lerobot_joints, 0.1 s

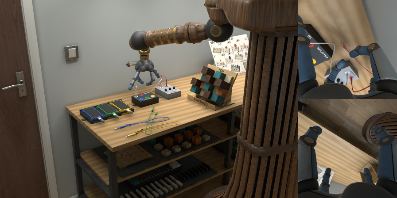R joints 101 83 -89 134 86 -96 -57, 411 -497 283, 0 0 -100, 0 100 0, 195, tips 0 -110 179, 109 0 179, 0 109 179, -109 0 179. L joints 42 77 -102 70 82 -74 -123, 795 340 71, 0 0 -100, 89 45 0, 24, tips 0 22 163, 146 0 157, 0 -22 163, -146 0 157. Torso joints 405. Base. Camera -1331 1165 938, 85 -34 -39, -38 -93 -1
{"right_j1.pos": 100.5, "right_j2.pos": 82.6, "right_j3.pos": -88.5, "right_j4.pos": 133.9, "right_j5.pos": 85.6, "right_j6.pos": -96.1, "right_j7.pos": -57.0, "right_grip.pos": 100, "right_thumb_x.pos": 0.0, "right_thumb_y.pos": -109.6, "right_thumb_z.pos": 178.9, "right_index_x.pos": 109.5, "right_index_y.pos": 0.0, "right_index_z.pos": 179.0, "right_middle_x.pos": 0.0, "right_middle_y.pos": 109.4, "right_middle_z.pos": 179.0, "right_ring_x.pos": -109.4, "right_ring_y.pos": 0.0, "right_ring_z.pos": 179.0, "left_j1.pos": 42.3, "left_j2.pos": 77.2, "left_j3.pos": -102.4, "left_j4.pos": 69.7, "left_j5.pos": 82.0, "left_j6.pos": -74.1, "left_j7.pos": -123.2, "left_grip.pos": 12, "left_thumb_x.pos": 0.0, "left_thumb_y.pos": 22.0, "left_thumb_z.pos": 162.9, "left_index_x.pos": 146.2, "left_index_y.pos": 0.0, "left_index_z.pos": 157.5, "left_middle_x.pos": -0.3, "left_middle_y.pos": -21.8, "left_middle_z.pos": 162.6, "left_ring_x.pos": -145.6, "left_ring_y.pos": -0.2, "left_ring_z.pos": 157.1, "t1.pos": 404.9, "forward.pos": 0.0, "left.pos": 0.0, "turn_left.pos": 0.0}

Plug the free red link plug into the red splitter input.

{"right_j1.pos": 100.5, "right_j2.pos": 82.7, "right_j3.pos": -88.5, "right_j4.pos": 133.9, "right_j5.pos": 85.7, "right_j6.pos": -96.1, "right_j7.pos": -57.0, "right_grip.pos": 100, "right_thumb_x.pos": 0.0, "right_thumb_y.pos": -109.6, "right_thumb_z.pos": 178.9, "right_index_x.pos": 109.4, "right_index_y.pos": 0.0, "right_index_z.pos": 179.0, "right_middle_x.pos": 0.0, "right_middle_y.pos": 109.4, "right_middle_z.pos": 179.0, "right_ring_x.pos": -109.4, "right_ring_y.pos": 0.0, "right_ring_z.pos": 179.0, "left_j1.pos": 42.0, "left_j2.pos": 75.9, "left_j3.pos": -102.8, "left_j4.pos": 68.5, "left_j5.pos": 81.1, "left_j6.pos": -73.1, "left_j7.pos": -123.7, "left_grip.pos": 12, "left_thumb_x.pos": 0.0, "left_thumb_y.pos": 22.0, "left_thumb_z.pos": 163.0, "left_index_x.pos": 146.1, "left_index_y.pos": 0.0, "left_index_z.pos": 157.5, "left_middle_x.pos": -0.2, "left_middle_y.pos": -21.8, "left_middle_z.pos": 162.6, "left_ring_x.pos": -146.0, "left_ring_y.pos": -0.2, "left_ring_z.pos": 156.7, "t1.pos": 404.5, "forward.pos": 0.0, "left.pos": 0.0, "turn_left.pos": 0.0}
